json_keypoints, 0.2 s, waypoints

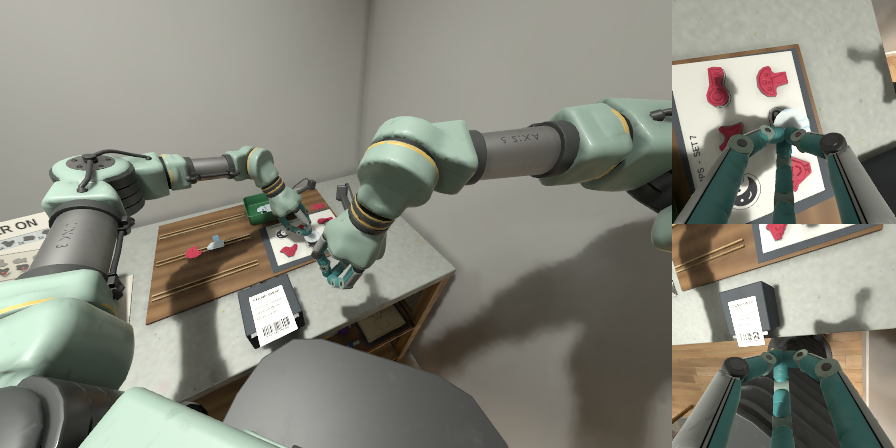R 335 98 200, -1 32 -95, 4 -95 -32, 0, tips 0 -9 147, 5 3 145, -8 1 147. L 554 251 66, 5 -48 -88, -51 -77 39, 0, tips 0 8 145, 5 -3 146, -5 -3 145. Base. Camera 106 26 539, 71 21 -67, 28 -96 0
{"right": {"points": [335.5, 58.8, 313.6, 334.3, 107.1, 203.3, 335.0, 88.1, 196.8], "thumb": [0.0, -9.4, 147.0], "index": [4.8, 2.8, 145.4], "middle": [-8.0, 0.8, 146.8]}, "left": {"points": [548.3, 308.3, 170.7, 548.8, 243.1, 69.5, 559.1, 258.4, 61.6], "thumb": [0.0, 7.5, 145.2], "index": [5.1, -2.7, 145.7], "middle": [-4.9, -2.8, 145.4]}, "base": [0.0, 0.0, 0.000]}

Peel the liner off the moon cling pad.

{"right": {"points": [336.6, 57.8, 313.9, 335.4, 106.5, 203.8, 336.1, 87.6, 197.2], "thumb": [0.0, -4.0, 145.1], "index": [2.1, 0.5, 143.8], "middle": [-3.3, -0.4, 144.0]}, "left": {"points": [557.1, 287.8, 170.9, 551.6, 211.4, 75.3, 575.7, 248.9, 56.3], "thumb": [0.0, -14.3, 130.8], "index": [-23.8, 13.3, 120.7], "middle": [23.1, 13.2, 120.9]}, "base": [0.3, -1.3, 0.026]}
